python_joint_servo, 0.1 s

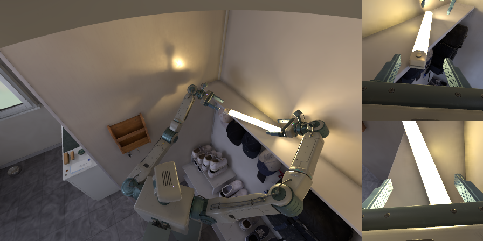R joints -6 137 61 5 87 -74, 540 -521 1702, 46 64 -61, 84 -54 7, 110. L joints 101 -19 32 -103 94 -47, 666 -193 1696, -22 -94 -27, -97 22 0, 75. Torso joints 930. Camera -187 -228 2445, 64 24 -73, 29 -96 -6
right.servo_j([-0.098, 2.387, 1.073, 0.080, 1.517, -1.284])
right.gripper.move(0.110)
left.servo_j([1.767, -0.329, 0.564, -1.791, 1.645, -0.814])
left.gripper.move(0.075)
torso.move(0.930)

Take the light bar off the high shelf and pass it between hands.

right.servo_j([-0.081, 2.375, 1.151, 0.064, 1.451, -1.284])
left.servo_j([1.765, -0.329, 0.568, -1.791, 1.645, -0.812])
